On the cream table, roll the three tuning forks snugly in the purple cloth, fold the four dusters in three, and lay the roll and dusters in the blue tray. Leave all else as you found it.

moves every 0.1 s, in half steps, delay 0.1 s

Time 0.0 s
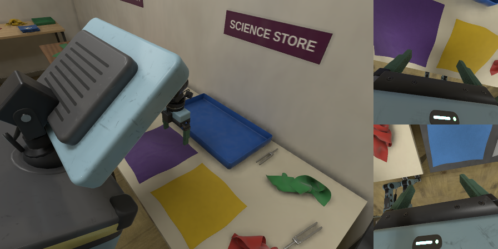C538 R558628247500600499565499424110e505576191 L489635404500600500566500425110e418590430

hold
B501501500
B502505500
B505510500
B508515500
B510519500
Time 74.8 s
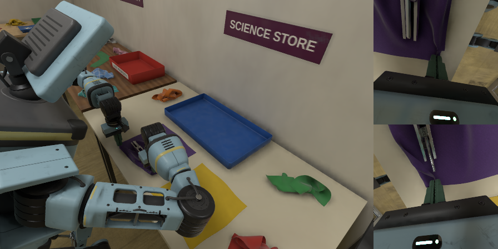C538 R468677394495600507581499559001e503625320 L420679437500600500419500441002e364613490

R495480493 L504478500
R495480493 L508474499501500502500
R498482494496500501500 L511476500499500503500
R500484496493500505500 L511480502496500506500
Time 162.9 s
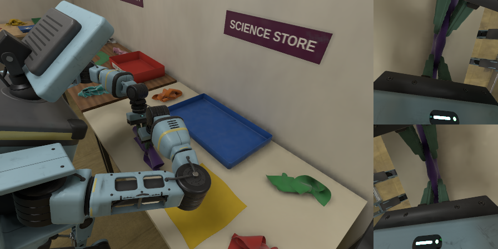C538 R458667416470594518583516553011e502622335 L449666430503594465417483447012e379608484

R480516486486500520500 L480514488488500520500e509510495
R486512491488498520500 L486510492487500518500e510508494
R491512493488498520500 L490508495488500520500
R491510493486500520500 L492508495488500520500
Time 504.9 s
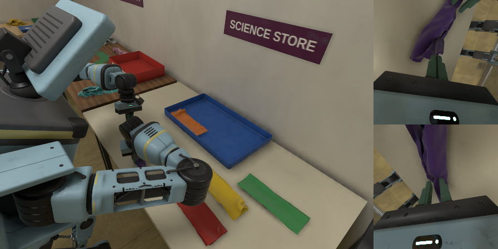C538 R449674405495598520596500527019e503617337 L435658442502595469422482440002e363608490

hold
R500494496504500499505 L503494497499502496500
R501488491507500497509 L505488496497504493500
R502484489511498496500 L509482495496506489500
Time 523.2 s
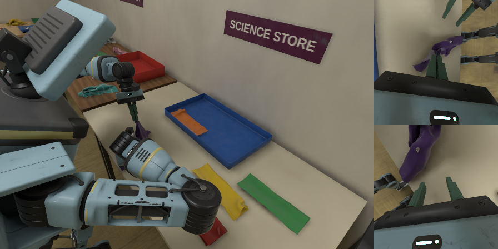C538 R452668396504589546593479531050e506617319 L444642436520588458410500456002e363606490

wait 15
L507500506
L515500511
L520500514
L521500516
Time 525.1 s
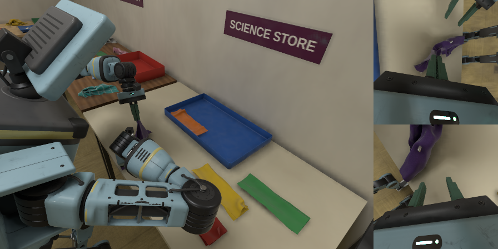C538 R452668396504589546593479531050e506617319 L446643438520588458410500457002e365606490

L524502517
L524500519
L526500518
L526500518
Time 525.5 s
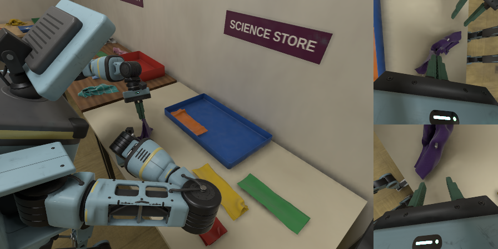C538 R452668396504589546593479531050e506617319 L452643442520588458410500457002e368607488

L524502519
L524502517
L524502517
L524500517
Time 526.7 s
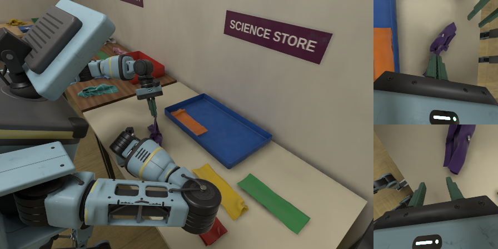C538 R453668396504589546593479531050e506617319 L462644450520588458410500457002e376606485

hold
hold
hold
hold
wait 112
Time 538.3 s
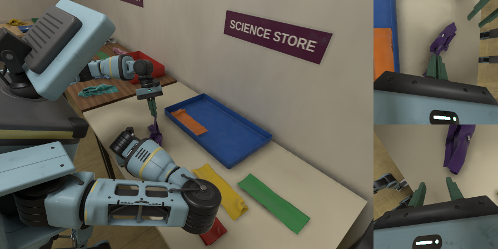C538 R453668396504589546593479531050e506617319 L462644450520588458410500457002e376606485

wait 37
R510492509501500502495
R519484516502502506489
R526480522502502510500
R529480525502502512494
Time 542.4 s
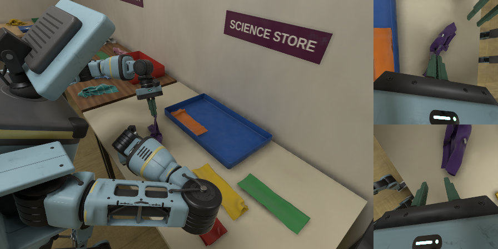C538 R455666399502588547593482531039e507615317 L462644450520588458410500457002e376606485

R532480526504502511500
R532484528504502511497
R532490526504500511500
R528496528504500511500
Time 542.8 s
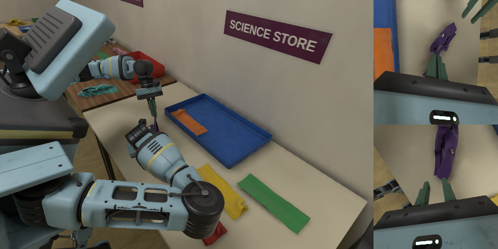C538 R462662405495587549595489529030e507613313 L462644449520588458410500457002e376606485

R525500531506502510500e499500498
R521504537506502510497e499502509
R517506538505502509500
R512508538505502509500
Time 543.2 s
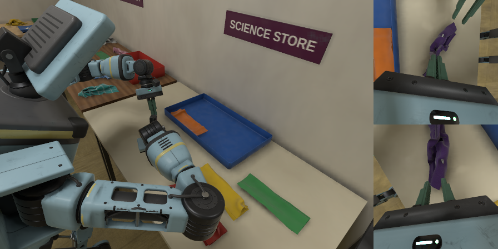C538 R467662412488584552596496528027e507614315 L462644449520588458410500457002e376606485

R509506535505500507500
R506506526504500505500
R503504514
hold
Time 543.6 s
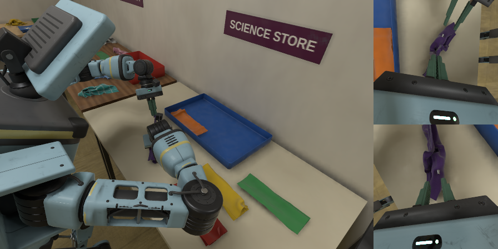C538 R469664418485582555596500527027e507616317 L462644450520588458410500457002e376606485

hold
hold
R500500500
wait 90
R500502504501500502496
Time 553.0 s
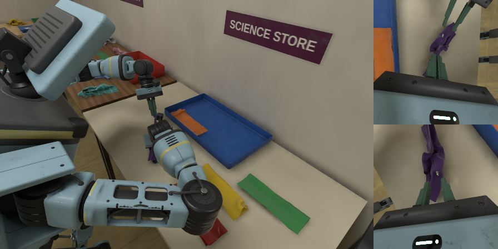C538 R469664418485582555596499527027e507616317 L462644450520588458410500457002e376606485

R499506509501500502493
R499508513
R499510515500500500497
R499510515
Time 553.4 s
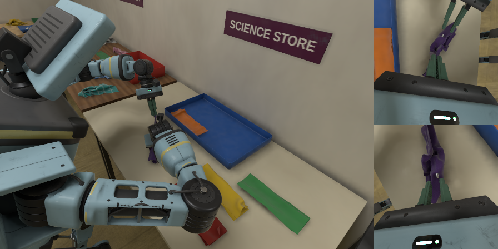C538 R469665421484582555596500527017e506617320 L462644450520588458410500457002e376606485

R501510513
R498512511
R497512510
R497512510
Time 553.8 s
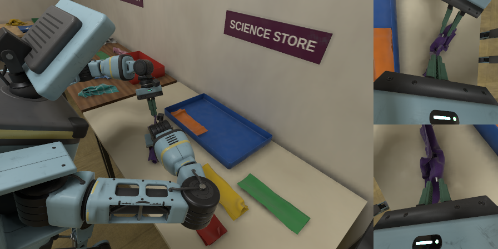C538 R469668424484582555596500527017e506618322 L462644450520588458410500457002e376606485

R497512510
R497512510
R498508507
R499504503
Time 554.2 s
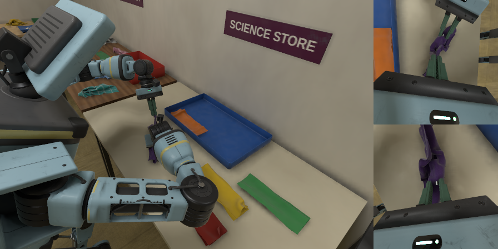C538 R468670426484582555596500527017e505620324 L462644450520588458410500457002e376606485

hold
hold
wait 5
R500500500500500500492
hold
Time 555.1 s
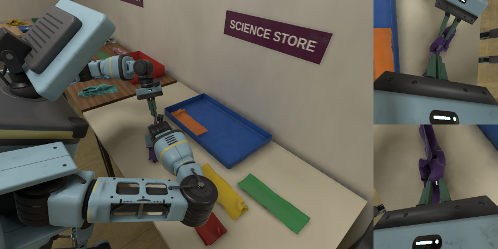C538 R468670426484582555596500527010e505620324 L462644450520588458410500457002e376606485

R500500500500500500497
hold
R500500500500500500497
hold
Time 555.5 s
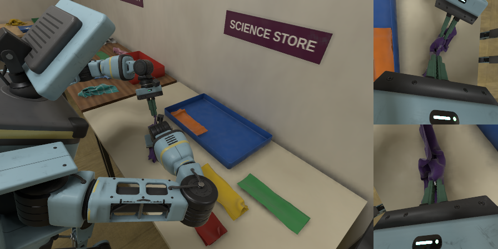C538 R468670426484582555596500527007e505620324 L462644450520588458410500457002e376606485

R500500500500500500497
hold
hold
hold
hold
hold
L500498500500500500490
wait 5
L495504508497502499500
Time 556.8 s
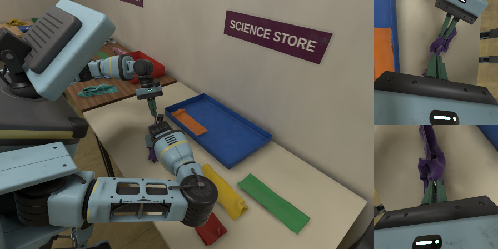C538 R468670426485582555596500527007e505620324 L462644450520588458410500456002e376606485

L492510518495506498500
R498500501 L489516528492508497500
L488520530492508495500
L488522530490508495500
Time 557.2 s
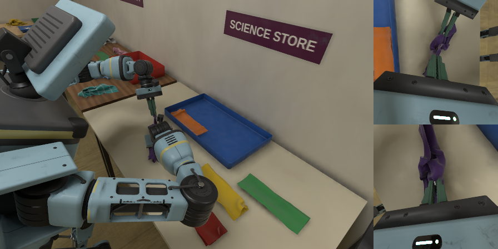C538 R468670426485582555596500527007e505620324 L461647454520586454408500460002e373610486

L488526530490510495500
L490530530488512496500
L490534530485512495500
L491536527485510495500
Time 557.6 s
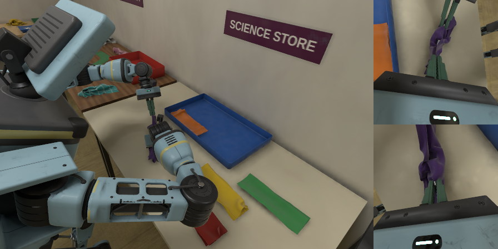C538 R468670426485582555596500527007e505620324 L458653460519581444405500468002e371615486

L493536526488508496500
L493532522495506498500
L493526520
L494520517
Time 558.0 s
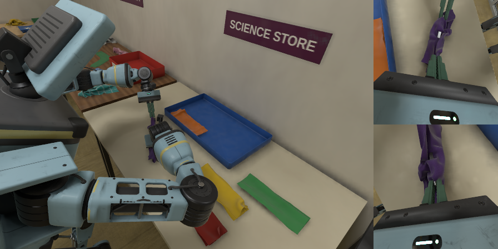C538 R468670426485582555596500527007e505620324 L457660465518576438404500473002e371620485

L495514515
L498508507
hold
hold
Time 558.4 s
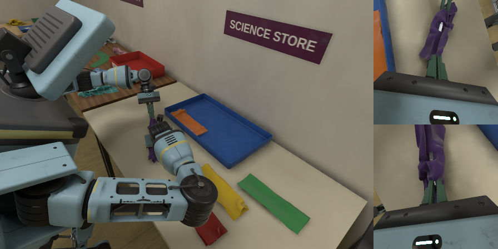C538 R468670426485582555596500527007e505620324 L456663468518577438404500473002e371620485

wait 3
L499500503
hold
L498500505
L497500508
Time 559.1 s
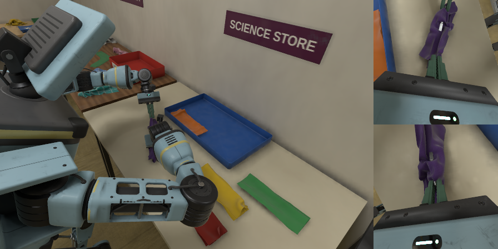C538 R468670426485582555596500527007e505620324 L456663468518577438404500473002e371620485

L497500510
L497500510
L497498510e501492502
L498498511e501490502
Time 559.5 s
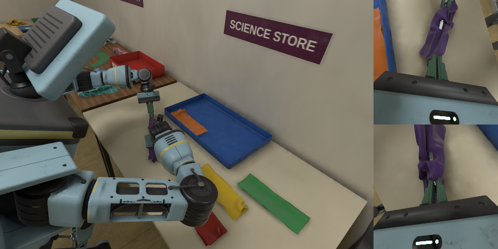C538 R468670426485582555596500527007e505620324 L455663470518576438404500473002e371620485

L496500512
L496500512
L496498512
L498498511
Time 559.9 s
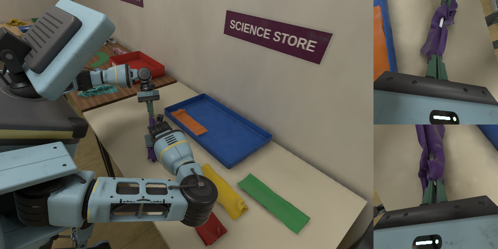C538 R468670426485582555596500527007e505620324 L454662473518576438404500473002e371619485

L498498511
L497498514
L497498514
L497498514
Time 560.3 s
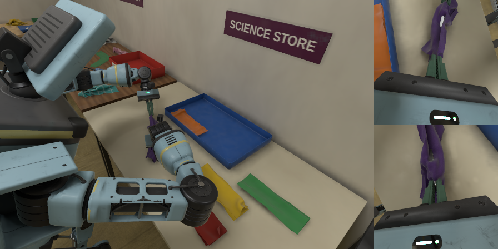C538 R468670426484582555596500527007e505620325 L454662474518576438404500473002e371619485

L495498515
R500500500 L499498498500500500500
hold
hold
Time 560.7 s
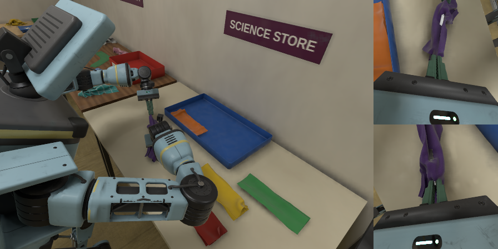C538 R468670427484582556596500527007e505620325 L454662474518576438404500473002e371619485

hold
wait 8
L498498505
L498498507
L497498510
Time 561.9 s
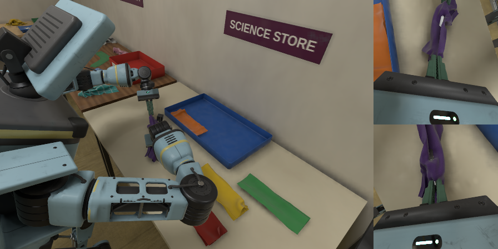C538 R468670426484582556596500527007e505620325 L454662475518576438404500473002e371619485

L497498510
L496498512
L497498514
L497498514
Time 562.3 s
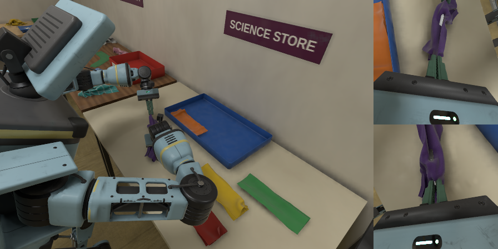C538 R468670427484582556596500527007e505620325 L453662476517576438404500473002e371619485

L497498514
L496498512
L496498512
L496498512
